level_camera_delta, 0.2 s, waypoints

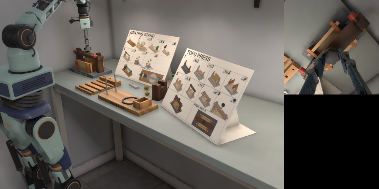R -373 440 1977, 0 100 0, -20 0 98, 39. Base. Camera 612, -2 37 93, 100 5 0

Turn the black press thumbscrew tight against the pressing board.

R500501499500549500490 B500500500
